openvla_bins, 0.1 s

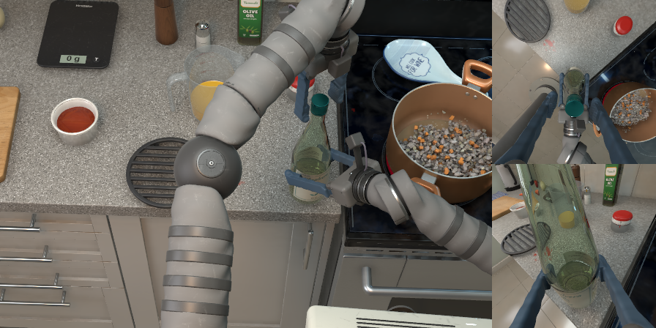R 127 2 1598, -59 -23 78, 73 -56 39, 78. L 132 -112 1428, -2 57 82, 82 -46 34, 62. Camera 1394, 2 -57 -82

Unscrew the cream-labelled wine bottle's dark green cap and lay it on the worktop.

128 128 128 128 128 128 140 128 128 128 128 128 128 127
